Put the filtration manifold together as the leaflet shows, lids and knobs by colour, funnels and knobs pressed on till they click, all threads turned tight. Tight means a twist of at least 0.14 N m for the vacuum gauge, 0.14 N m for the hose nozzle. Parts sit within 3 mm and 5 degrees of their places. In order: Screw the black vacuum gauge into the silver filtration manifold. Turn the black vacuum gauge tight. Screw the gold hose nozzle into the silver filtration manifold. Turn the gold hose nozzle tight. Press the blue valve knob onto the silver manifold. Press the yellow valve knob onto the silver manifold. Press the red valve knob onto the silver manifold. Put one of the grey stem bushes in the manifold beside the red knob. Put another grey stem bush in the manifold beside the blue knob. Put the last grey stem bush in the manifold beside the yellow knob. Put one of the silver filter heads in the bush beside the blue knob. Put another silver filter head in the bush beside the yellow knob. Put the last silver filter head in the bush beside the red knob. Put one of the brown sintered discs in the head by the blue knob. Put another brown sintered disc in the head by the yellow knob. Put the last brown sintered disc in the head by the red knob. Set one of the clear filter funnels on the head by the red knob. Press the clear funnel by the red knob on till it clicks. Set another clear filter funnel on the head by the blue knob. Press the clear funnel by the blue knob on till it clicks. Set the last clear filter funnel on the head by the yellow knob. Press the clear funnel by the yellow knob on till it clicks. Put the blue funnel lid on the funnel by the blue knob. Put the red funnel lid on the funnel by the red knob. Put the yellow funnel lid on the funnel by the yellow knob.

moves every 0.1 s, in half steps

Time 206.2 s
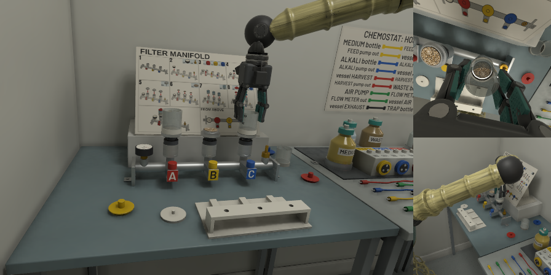C516 R534540443500600500597500523053e646445415

hold
hold
hold
hold
hold
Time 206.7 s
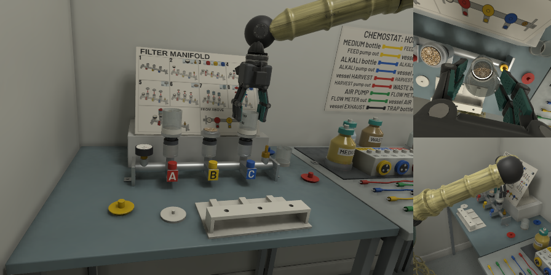C516 R534540442500600500597500523064e646445415

R499480498
R499464498
R499456498
R499462498
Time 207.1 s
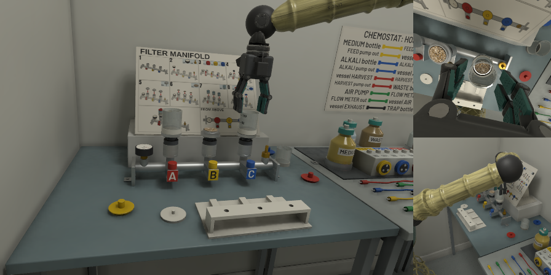C516 R534533442500600500597500523064e647443414

R498476501
hold
hold
R500500497500500500460
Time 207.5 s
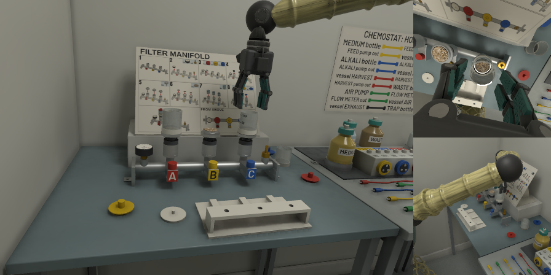C516 R534531443500600500597500523064e647442413

hold
hold
hold
hold
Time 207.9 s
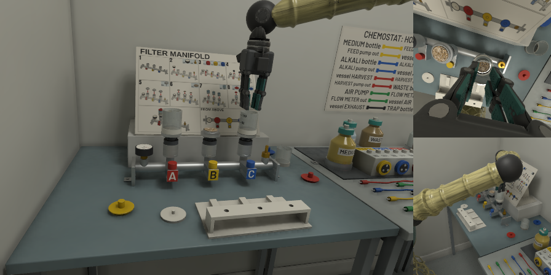C516 R534531442500600500597500523024e647442413

hold
R500500500
R500506500
R499514498
R499516498
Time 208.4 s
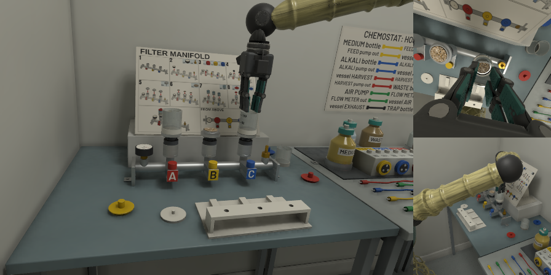C516 R534533442500600500597500523024e647443414

R499516498
R499518498
R500526500
R500532500
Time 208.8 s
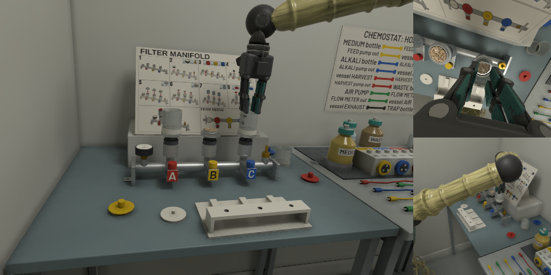C516 R534534442500600501597500523024e646443414

R500538500
hold
R500532500
R500508500
R500484500
